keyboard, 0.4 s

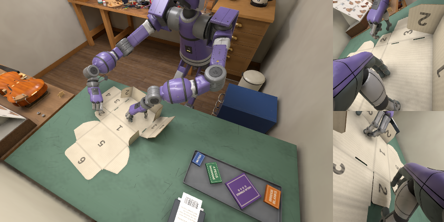R -404 730 554, -22 92 -32, 51 -17 -85, 34, tips 15 13 110, 16 81 110, 6 44 75, -10 40 66. L -158 730 506, 1 100 -1, 100 -1 2, 65, tips 15 -8 124, 21 -86 125, 4 -90 125, -13 -86 122. Base. Camera 747, 0 80 60, 100 0 0

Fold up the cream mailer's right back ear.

R> a1 f1 s2 L> d1 x15 middle 1 5 0
